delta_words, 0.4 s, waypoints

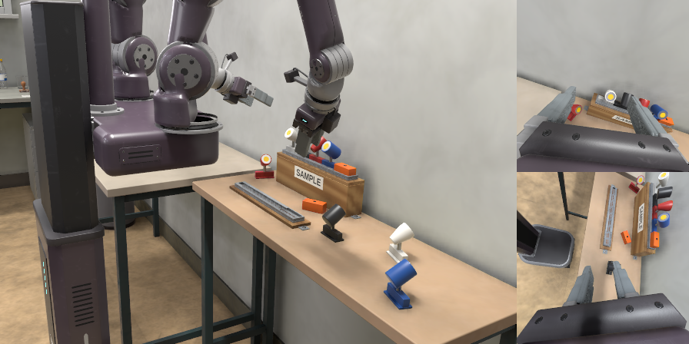R 116 250 1052, -9 83 56, 63 -38 68, 37. L 7 229 1533, 76 46 47, 58 -14 -80, 94. Base. Camera 507, 1 29 96, 100 -3 0

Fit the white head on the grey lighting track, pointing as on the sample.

R right 49 down 31 away 7 tipnear 10 ccw 29 tipright 17 L left 35 down 10 away 55 tipnear 15 ccw 21 tipleft 4 B500500500
